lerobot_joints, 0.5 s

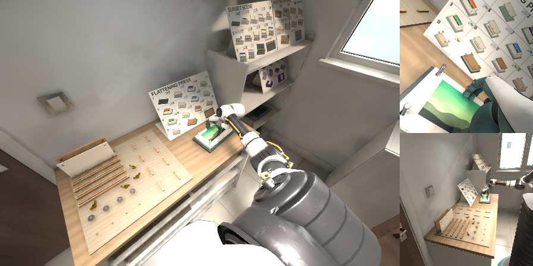R joints 19 43 68 55 -58 -26, 496 -536 51, 0 0 -100, 99 12 0, 58, tips 15 10 124, 24 83 125, 7 84 125, -10 40 66, -21 39 59. Torso joints 424. Base. Head -40 46. Camera 55 -58 707, 53 -44 -72, -64 -77 0
{"j1.pos": 19.1, "j2.pos": 42.7, "j3.pos": 68.0, "j4.pos": 54.9, "j5.pos": -57.7, "j6.pos": -25.5, "grip.pos": 61, "thumb_x.pos": 15.0, "thumb_y.pos": 10.1, "thumb_z.pos": 124.3, "index_x.pos": 23.8, "index_y.pos": 83.3, "index_z.pos": 125.0, "middle_x.pos": 6.7, "middle_y.pos": 83.7, "middle_z.pos": 125.5, "ring_x.pos": -10.2, "ring_y.pos": 40.4, "ring_z.pos": 65.8, "little_x.pos": -21.3, "little_y.pos": 39.1, "little_z.pos": 59.4, "t1.pos": 423.8, "forward.pos": 0.0, "left.pos": 0.0, "turn_left.pos": 0.0, "pan.pos": -40.0, "tilt.pos": 46.1}

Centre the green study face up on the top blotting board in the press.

{"j1.pos": 18.7, "j2.pos": 43.6, "j3.pos": 69.9, "j4.pos": 55.0, "j5.pos": -59.0, "j6.pos": -23.9, "grip.pos": 61, "thumb_x.pos": 14.7, "thumb_y.pos": 10.1, "thumb_z.pos": 124.3, "index_x.pos": 23.8, "index_y.pos": 83.9, "index_z.pos": 125.0, "middle_x.pos": 5.8, "middle_y.pos": 83.8, "middle_z.pos": 125.6, "ring_x.pos": -10.3, "ring_y.pos": 40.4, "ring_z.pos": 65.5, "little_x.pos": -20.7, "little_y.pos": 39.2, "little_z.pos": 58.8, "t1.pos": 423.8, "forward.pos": 0.0, "left.pos": 0.0, "turn_left.pos": 0.0, "pan.pos": -40.0, "tilt.pos": 46.1}
